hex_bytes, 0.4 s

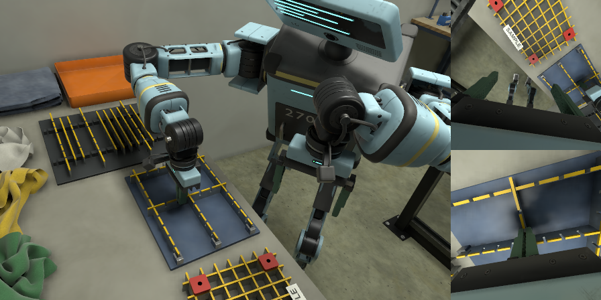R -48 691 668, 0 100 -1, -51 1 86, 3. L 207 473 483, 0 100 0, -91 0 42, 110. Base. Camera 730, 6 61 79, 99 -10 0

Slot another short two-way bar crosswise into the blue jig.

7FF80180B800800800D53800800800800800800000800800800
